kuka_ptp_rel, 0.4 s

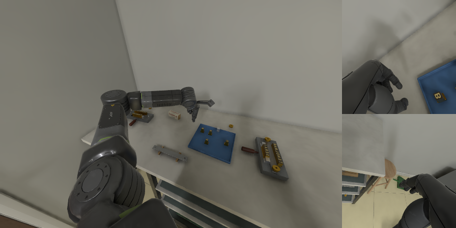R joints 5 80 46 130 -91 102 -147, 320 -388 242, 0 0 -100, 100 0 0, 96, tips 15 -12 123, 21 106 124, 4 106 125, -13 107 122, -28 104 102. L joints 107 78 -106 105 58 -68 66, 495 467 75, 1 0 -100, -85 -53 -1, 10, tips 15 -29 124, 15 -65 125, 6 -43 74, -10 -40 66, -21 -39 59. Torso joints 248. Base. Head 56 32. Camera 82 74 504, 44 70 -57, 82 -57 -7

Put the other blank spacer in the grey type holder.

R: PTP_REL {A1 0.23, A2 0.31, A3 0.18, A4 -0.15, A5 0.36, A6 0.09, A7 0.09}
L: PTP_REL {A1 -0.81, A2 -15.27, A3 -1.18, A4 -6.75, A5 1.08, A6 -1.78, A7 8.23}
SET_torso({t1 -2.0})
